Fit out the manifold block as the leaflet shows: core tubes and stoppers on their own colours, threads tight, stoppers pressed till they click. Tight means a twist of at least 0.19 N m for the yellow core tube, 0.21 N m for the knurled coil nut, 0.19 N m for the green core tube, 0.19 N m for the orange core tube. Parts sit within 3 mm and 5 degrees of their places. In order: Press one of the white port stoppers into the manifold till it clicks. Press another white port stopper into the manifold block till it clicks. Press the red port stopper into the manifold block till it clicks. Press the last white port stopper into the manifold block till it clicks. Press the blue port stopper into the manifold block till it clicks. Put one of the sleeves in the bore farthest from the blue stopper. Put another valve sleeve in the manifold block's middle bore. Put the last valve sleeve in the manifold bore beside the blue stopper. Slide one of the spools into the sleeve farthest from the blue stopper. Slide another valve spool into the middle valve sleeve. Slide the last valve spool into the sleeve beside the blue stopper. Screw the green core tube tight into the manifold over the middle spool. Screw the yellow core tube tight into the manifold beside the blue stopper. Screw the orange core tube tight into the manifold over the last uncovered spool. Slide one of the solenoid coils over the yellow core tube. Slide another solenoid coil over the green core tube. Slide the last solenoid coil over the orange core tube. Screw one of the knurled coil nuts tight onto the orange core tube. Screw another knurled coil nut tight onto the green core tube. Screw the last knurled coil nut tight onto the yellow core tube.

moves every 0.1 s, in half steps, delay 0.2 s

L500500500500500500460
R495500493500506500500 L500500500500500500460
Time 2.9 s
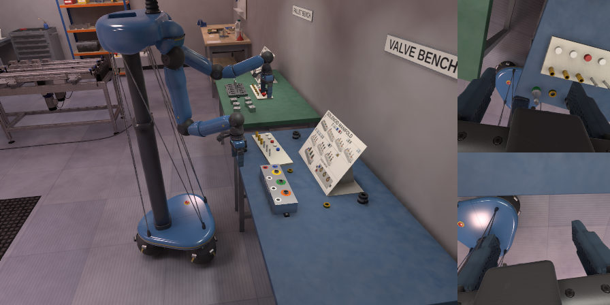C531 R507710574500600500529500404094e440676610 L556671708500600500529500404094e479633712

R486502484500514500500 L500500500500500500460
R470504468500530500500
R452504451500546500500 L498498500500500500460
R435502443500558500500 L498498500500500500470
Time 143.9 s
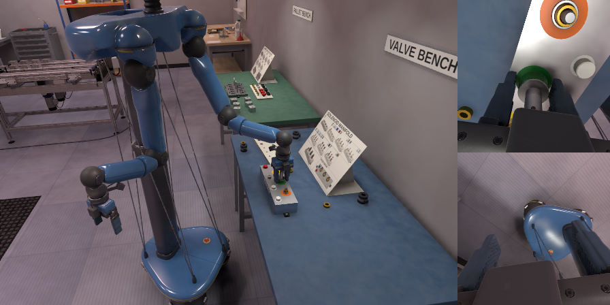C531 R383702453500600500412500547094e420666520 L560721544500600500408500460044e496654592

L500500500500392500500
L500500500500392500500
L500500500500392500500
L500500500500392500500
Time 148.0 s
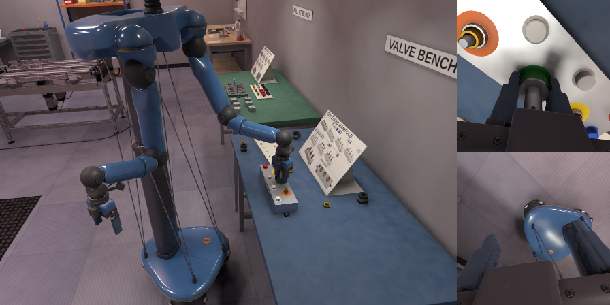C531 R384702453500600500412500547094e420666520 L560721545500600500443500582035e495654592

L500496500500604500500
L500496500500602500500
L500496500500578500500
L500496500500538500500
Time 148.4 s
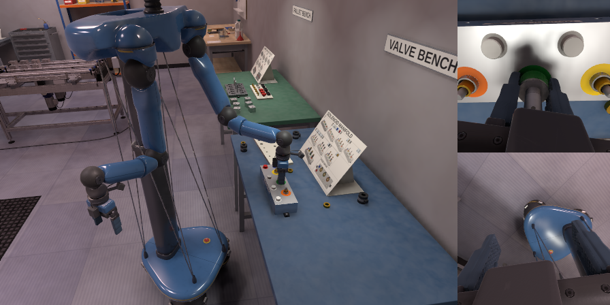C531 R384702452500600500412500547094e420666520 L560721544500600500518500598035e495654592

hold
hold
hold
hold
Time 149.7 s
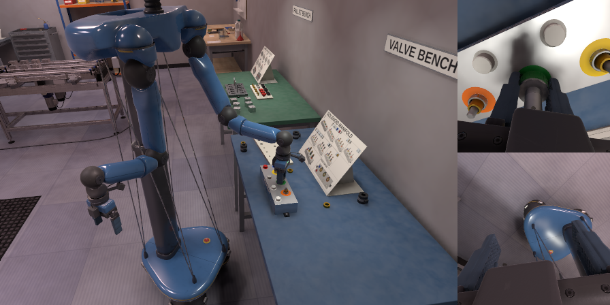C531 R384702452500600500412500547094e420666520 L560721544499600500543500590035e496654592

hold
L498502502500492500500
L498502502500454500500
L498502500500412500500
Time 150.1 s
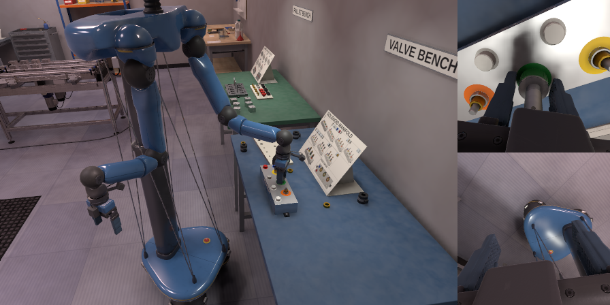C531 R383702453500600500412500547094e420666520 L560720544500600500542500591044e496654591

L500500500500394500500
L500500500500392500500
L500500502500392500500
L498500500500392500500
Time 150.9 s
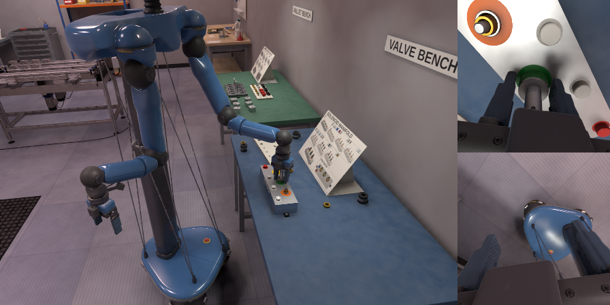C531 R383702453500600500412500547094e420666520 L560720544500600500413500550044e495654592

L500500500500392500500
L500498500500392500500
L500498500500392500500
L500500500500392500500
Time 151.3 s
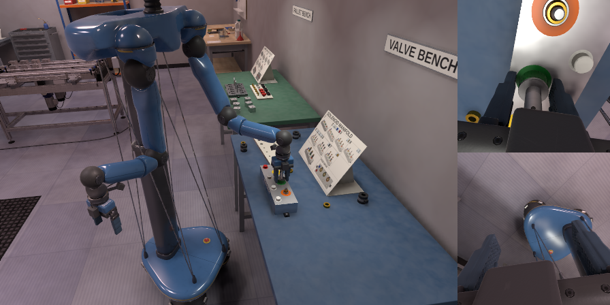C531 R383702453500600500412500547094e420666520 L560720544500600500405500470044e495654592

L500500502500392500500
L500500502500392500500
L500500500498392500500
L500498500498392500500
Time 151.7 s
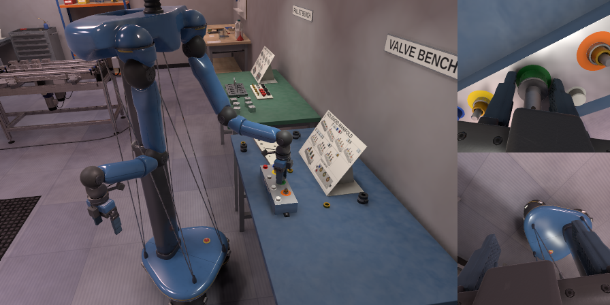C531 R383702453500600500412500547094e420666520 L560720544500600500457501410044e496654591

L498498500500392500500
L498500500500392500500
L500500500500392500500
L500500500500396500500
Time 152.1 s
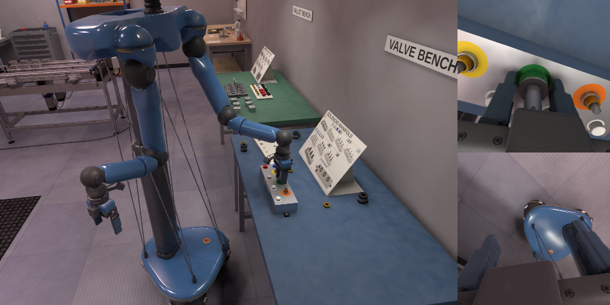C531 R383702453500600500412500547094e420666520 L559720544500600500538500407044e495654592

L500500500500420500500
L500502500500450500500
L500500500498476500500
hold
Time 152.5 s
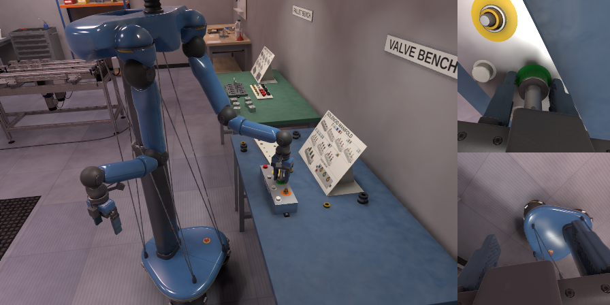C531 R383702453500600500412500547094e420666520 L560720544500600500587500452044e496654591

L500500502500500500500
hold
L500500500500500500460
L500500500500500500460
L500500500500500500460
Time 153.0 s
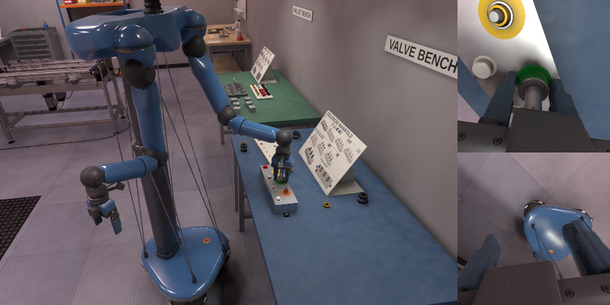C531 R383702453500600500412500547094e420666520 L560721545500600500590500457044e495654592

L500498500500500500462
L500498500500508500500
L500498500500544500500
L500498500500582500500
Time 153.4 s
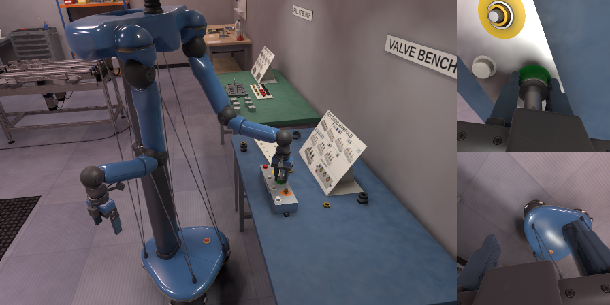C531 R383702453500600500412500547094e420666520 L560721545500600500590500457036e495654592

L500498500500600500500
L500498500500602500500
L500498500500602500500
L500498500500602500500
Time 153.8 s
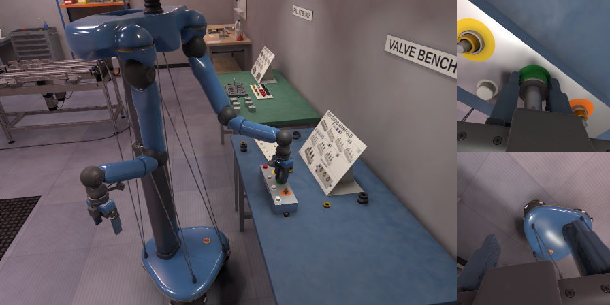C531 R383702453500600500412500547094e420666520 L560721545500600500549500413035e495654592

L500498500500602500500
L500498500500604500500
L500498500500604500500
L500498500500602500500
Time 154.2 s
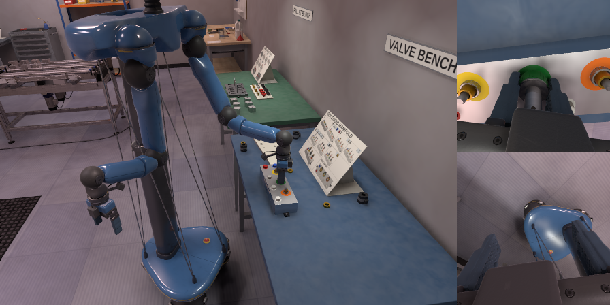C531 R383702453500600500412500547094e420666520 L560721544500600500473500404035e496654592

L500498500500602500500
L500498500500602500500
L500498500500602500500
L500498500500604500500
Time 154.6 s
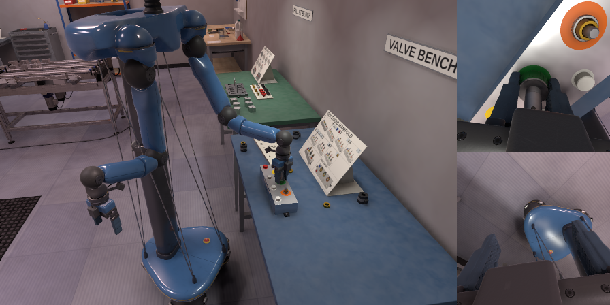C531 R383702453500600500412500547094e420666520 L560721544500600500413500451035e496654592

L500498500500604500500
L500498500500602500500
L500498500500602500500
L500498500500602500500
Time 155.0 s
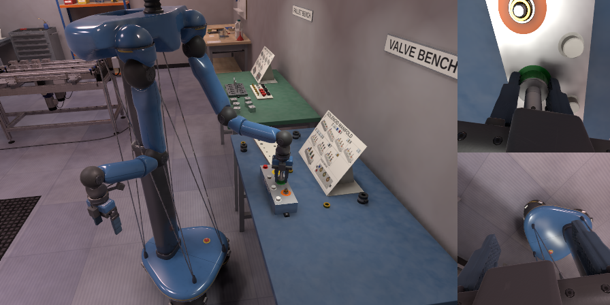C531 R383702453500600500412500547094e420666520 L560721544500600500404500527035e496654592

L500496500500602500500
L500496500500604500500
L500496500500604500500
L500496500500602500500
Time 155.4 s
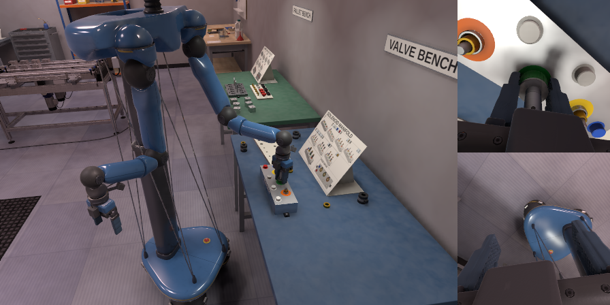C531 R384702453500600500412500547094e420666520 L560721544500600500451500587035e495654592

L500496500500602500500
L500496500500596500500
L500496500500560500500
hold
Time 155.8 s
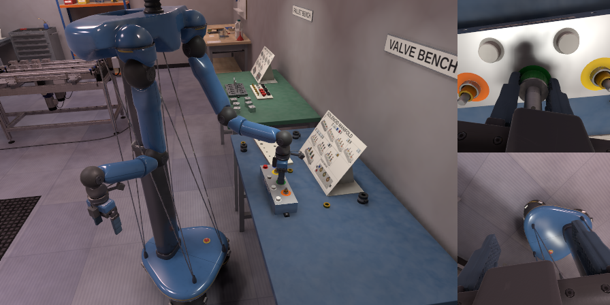C531 R384702453500600500412500547094e420666520 L560721544500600500527500596035e495654592

hold
hold
L500496500500500500514
L500496500500500500509
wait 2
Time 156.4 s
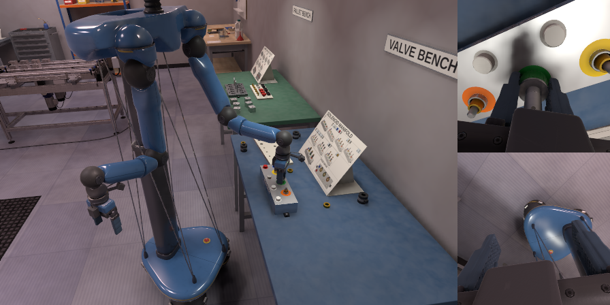C531 R384702453500600500412500547094e420666520 L560721545500600500543500590035e495654592

hold
hold
L500502500500478500500
L500500500500438500500
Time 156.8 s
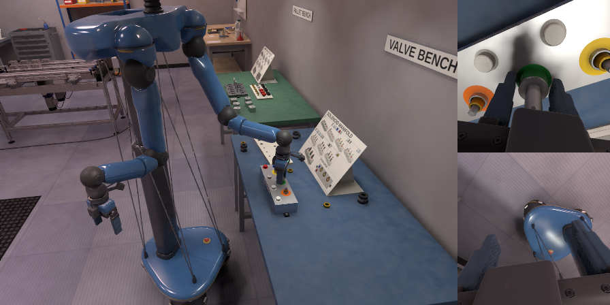C531 R383702453500600500412500547094e420666520 L560720544500600500543500590044e496654592

L500498500500410500500
L500500500500402500500
L500500500500402500500
L498500500500402500500
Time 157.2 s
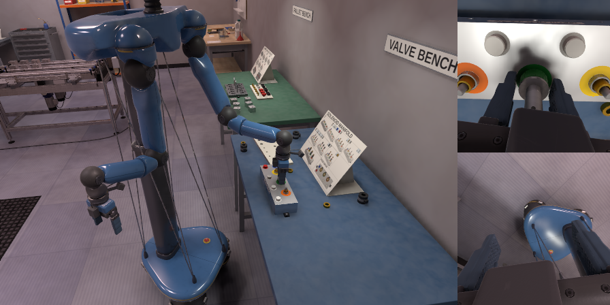C531 R383702453500600500412500547094e420666520 L560720544500600500503500600044e496654592

L498500502500402500500
L500500502500402500500
L500498500500400500500
L500498500500400500500
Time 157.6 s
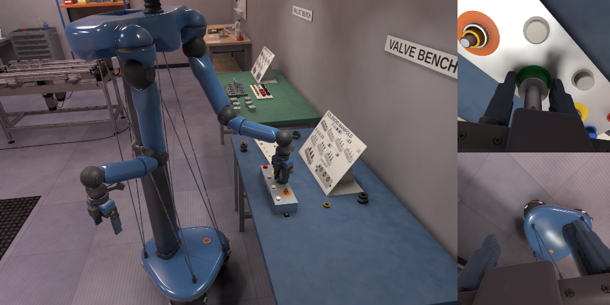C531 R383702453500600500412500547094e420666520 L559721544500600500427500569044e495654592

L500500500500402500500
L500500500500402500500
L500498500500402500500
L500498500500402500500
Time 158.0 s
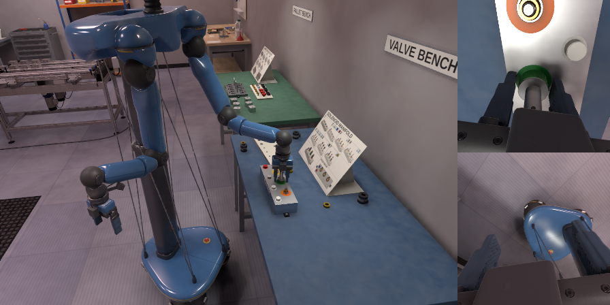C531 R383702453500600500412500547094e420666520 L560721544500600500400500500044e495654592

L500500500500402500500
L500500500500402500500
L500500500500402500500
L500500500500402500500
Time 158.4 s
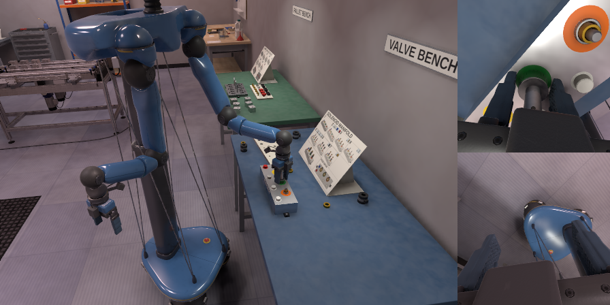C531 R383702453500600500412500547094e420666520 L560721544500600500427500431044e495654592

L500500500500402500500
L500498500500400500500
L500500500500416500500
L500502500498440500500
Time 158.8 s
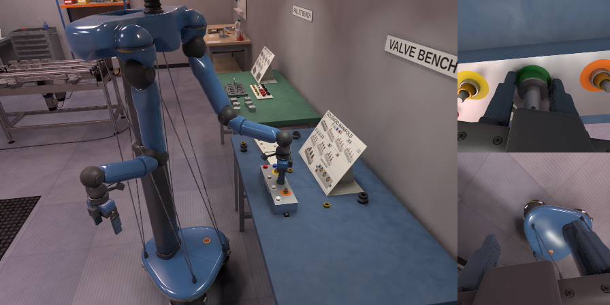C531 R383702453500600500412500547094e420666520 L560721544500600500494500400044e496654591

L500502502498464500500
L498500502500486500500
hold
hold
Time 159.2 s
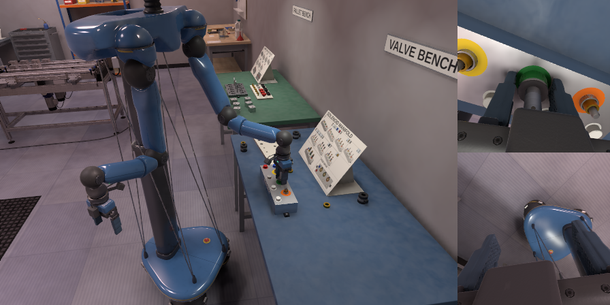C531 R383702453500600500412500547094e420666520 L560721545500600500534500406044e496654592

hold
hold
hold
L500502500
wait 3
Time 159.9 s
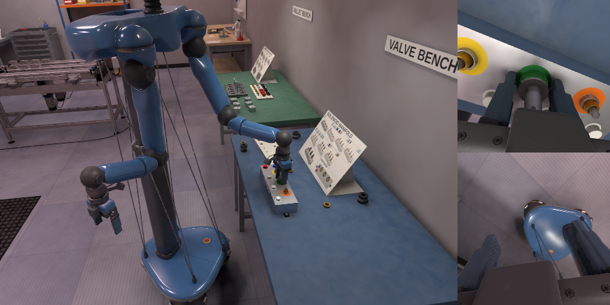C531 R383702453500600500412500547094e420666520 L559721544500600500534500406044e495654592

L500500500500500500460
L500500500500500500460
L500500500500500500460
hold
L500500500500500500490
L500500500500500500490
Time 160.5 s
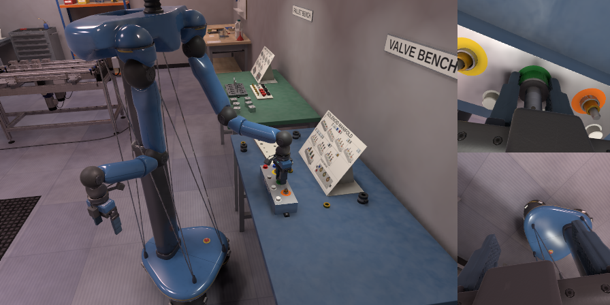C531 R383702453500600500412500547094e420666520 L559721544500600500534500406036e496654592

L500500500500524500490
L500500500500568500500
L500500500500596500500
L500500500500604500500
L500498500500606500500
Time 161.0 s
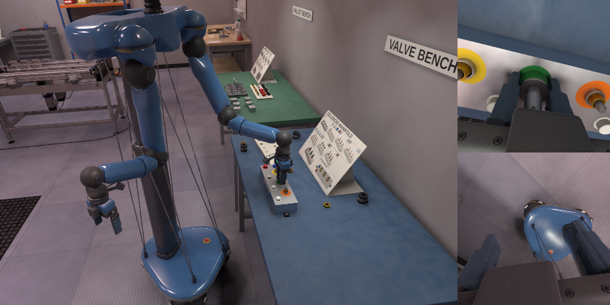C531 R383702453500600500412500547094e420666520 L559721544500600500510500401036e496654592

L500498500500608500500
L500498500500606500500
L500498500500606500500
L500498500500606500500
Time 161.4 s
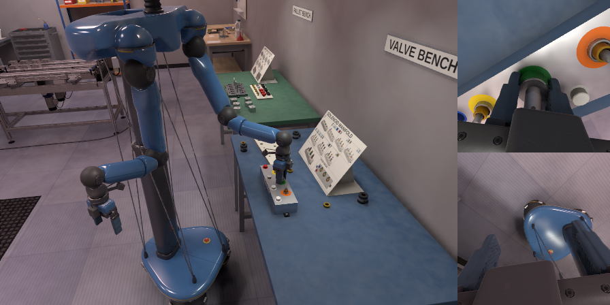C531 R384702453500600500412500547094e420666520 L559721545500600500435500424036e495654592

L500498498500606500500
L500498498500606500500
L500498500500606500500
L500498500500608500500
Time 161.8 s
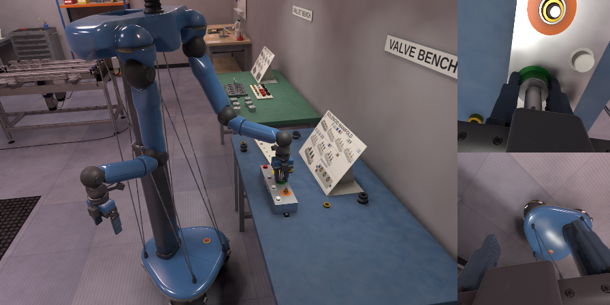C531 R384702453500600500412500547094e420666520 L560721545500600500400500495036e495654592

L500498500500608500500
L500498500500606500500
L500498500500606500500
L500498500500606500500
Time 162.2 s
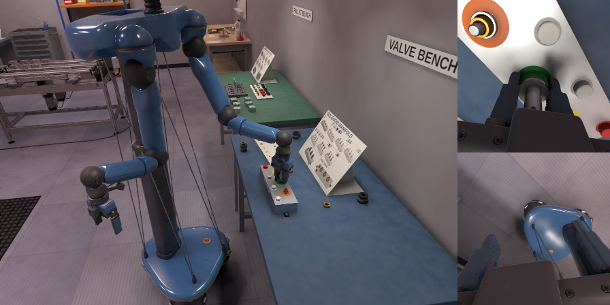C531 R384702452500600500412500547094e420666520 L560721545500600500428500570036e495654592

L500498500500606500500
L500498500500584500500
L498498500500540500500
L498498500500510500500
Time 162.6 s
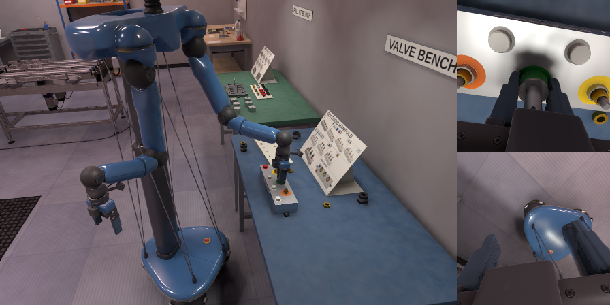C531 R383702453500600500412500547094e420666520 L560721545500600500500500600036e496654591

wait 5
L498498500
hold
hold
L498498500500500500514
L498498500500500500509
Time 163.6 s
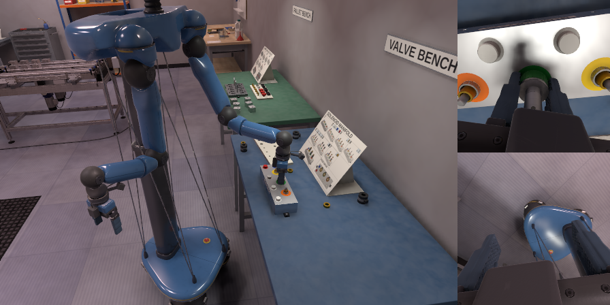C531 R384702453500600500412500547094e420666520 L560721544500600500518500598035e496654592

hold
hold
hold
hold
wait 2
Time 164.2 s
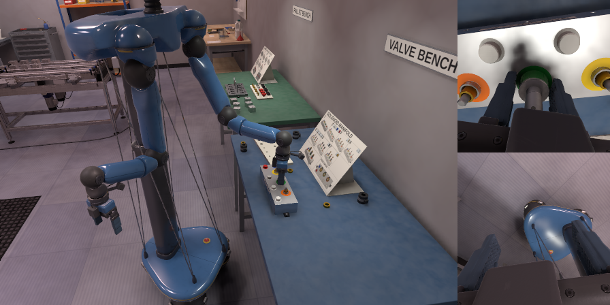C531 R383702453500600500412500547094e420666520 L559721544500600500518500598044e495654592

L500500500500478500500
L500498500500440500500
L500498500500416500500
L500500500500408500500
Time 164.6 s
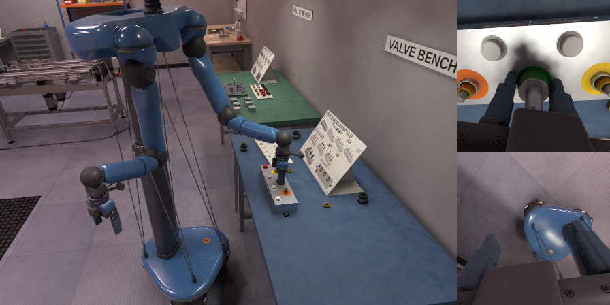C531 R383702453500600500412500547094e420666520 L559721544500600500505500600044e495654592

L500500500500408500500
L500498500500408500500
L500498500500408500500
L500500502500406500500
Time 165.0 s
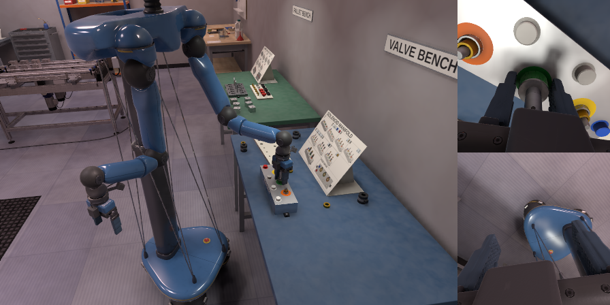C531 R383702453500600500412500547094e420666520 L559721544500600500447500585044e495654592

L500500502500420500500
L500500500500442500500
L500500500500466500500
L500500500500486500500
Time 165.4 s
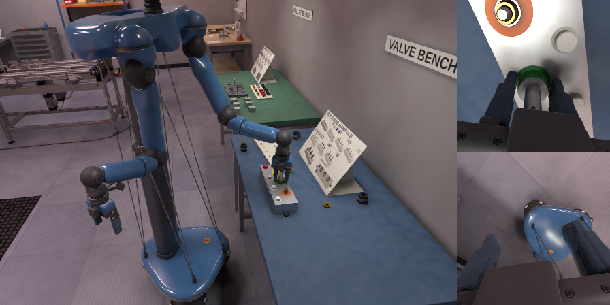C531 R383702453500600500412500547094e420666520 L559721544500600500404500528044e495654592

hold
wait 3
L500500500
hold
hold
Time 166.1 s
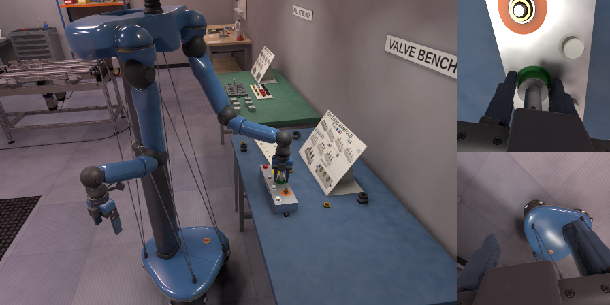C531 R383702453500600500412500547094e420666520 L559721544500600500402500518044e495654592

L500500500500500500460
L500500500500500500460
L500500500500500500460
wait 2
L500500500500500500490
L500500500500506500490
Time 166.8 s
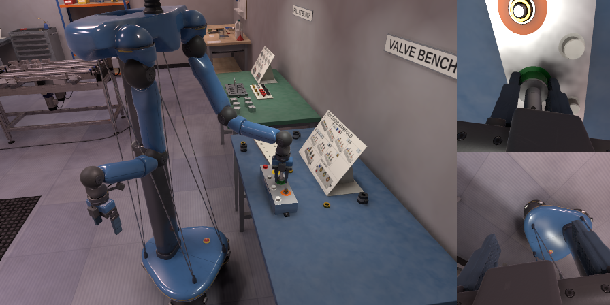C531 R383702453500600500412500547094e420666520 L560721544500600500402500518035e496654592

L500500500500536500490
L500500500500560500500
L500500500500546500500
hold
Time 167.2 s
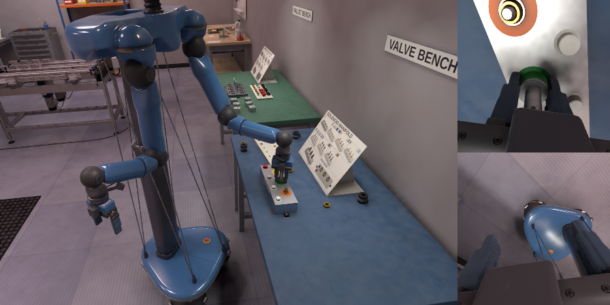C531 R383702453500600500412500547094e420666520 L559721544500600500406500534035e496654591

hold
L500498500500502500500
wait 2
L500500500500520500500
L500500500500534500500
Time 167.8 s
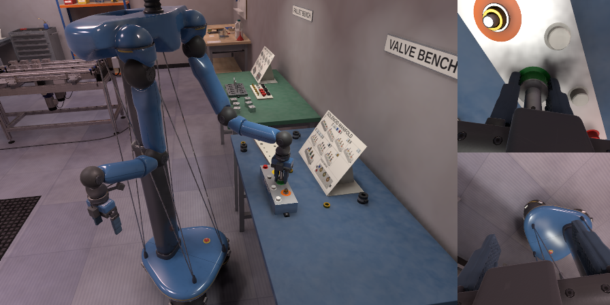C531 R384702453500600500412500547094e420666520 L559721544500600500411500546035e495654592

L500498500500526500500
hold
hold
hold
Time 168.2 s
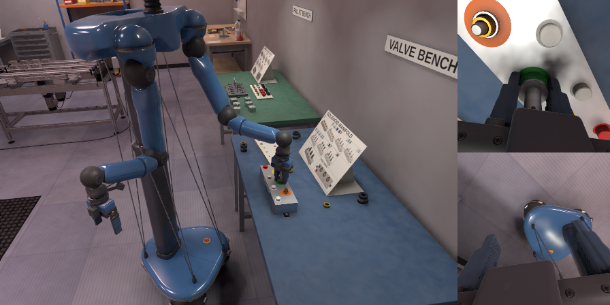C531 R383702453500600500412500547094e420666520 L559721544500600500420500560036e496654592

L502500500500536500500
L502500500500564500500
L500498500500546500500
L500498500500518500500
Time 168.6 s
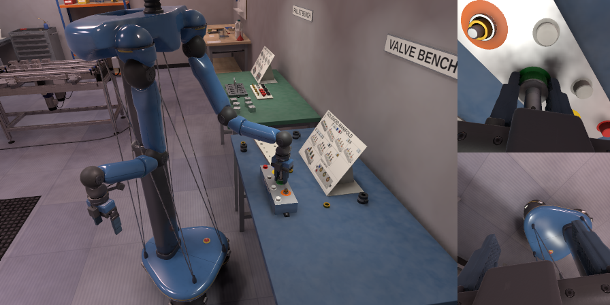C531 R383702453500600500412500547094e420666520 L559721544500600500427500569035e496654591

hold
hold
L500500500500536500500
L500500500500564500500
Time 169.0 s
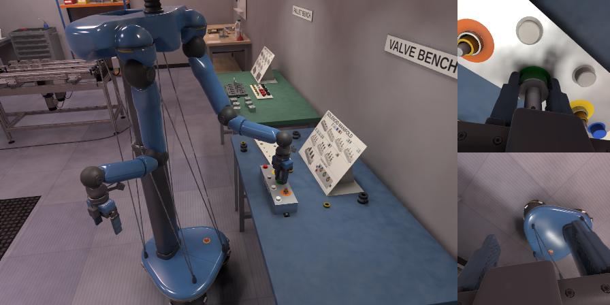C531 R384702453500600500412500547094e420666520 L559721544500600500443500582036e496654592

L500500500500546500500
L500500500500518500500
hold
hold
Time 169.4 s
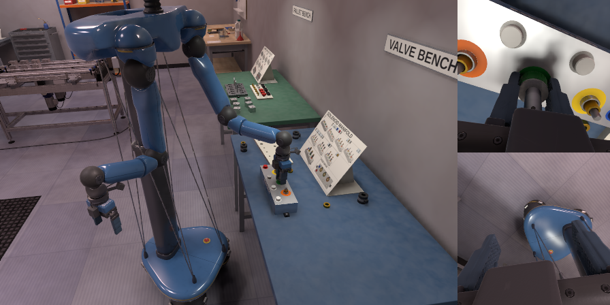C531 R383702453500600500412500547094e420666520 L559721544500600500470500595036e495654592

L500500500500534500500
L500500500500564500500
L502500500500546500500
L500500500500518500500
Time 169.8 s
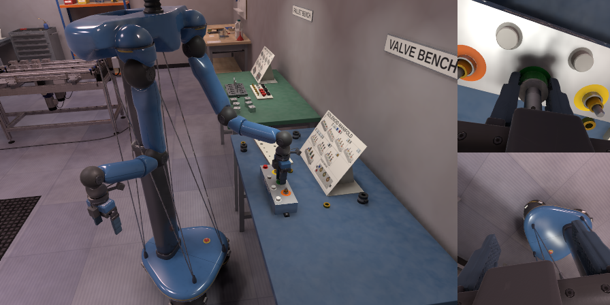C531 R383702453500600500412500547094e420666520 L559721544500600500482500598035e496654592

hold
hold
L500500500500502500517
hold
hold
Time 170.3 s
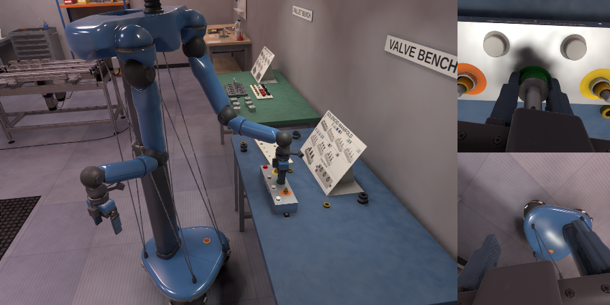C531 R383702453500600500412500547094e420666520 L560721544500600500502500600036e496654592

hold
hold
L500498500
L500488500
L500470500
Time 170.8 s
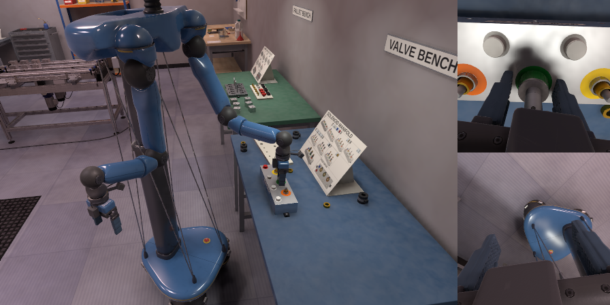C531 R383702452500600500412500547094e420666520 L560721544500600500502500600053e496654592

L498448500
L498426500
L500418500
L500422502
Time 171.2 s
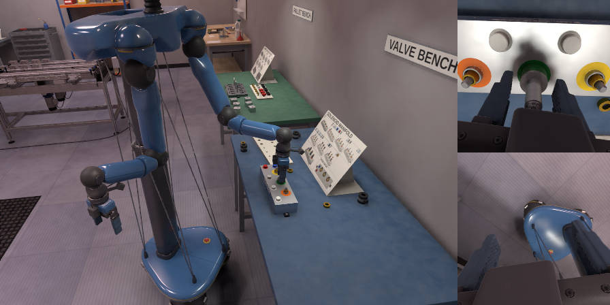C531 R383702453500600500412500547094e420666520 L560715544500600500503500600053e495654592

L497442522500490500500
L491470555500472500500
L486496579502462502500
L485512587502458502500
